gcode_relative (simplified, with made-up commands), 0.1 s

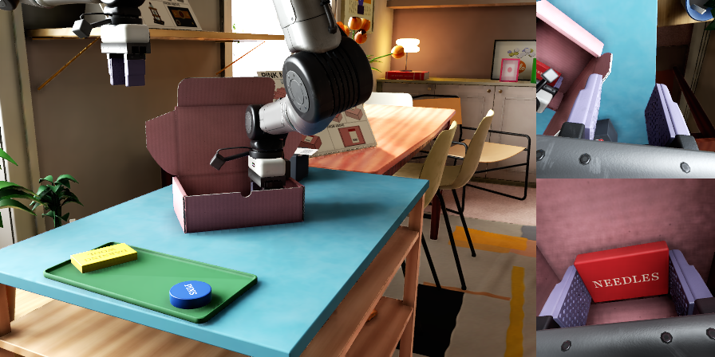R 325 -224 21, 0 0 -100, 88 48 0, 74. L 276 47 277, 0 0 -100, 53 85 0, 45. Base. Camera -698 -441 341, 95 20 -25, 20 -98 0

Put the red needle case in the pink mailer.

T1 G91 G1 X0.0 Y0.0 Z0.0 A0.0 B0.0 C0.0 S71.2
T2 G91 G1 X0.0 Y0.0 Z0.0 A0.0 B0.0 C0.0 S45.0
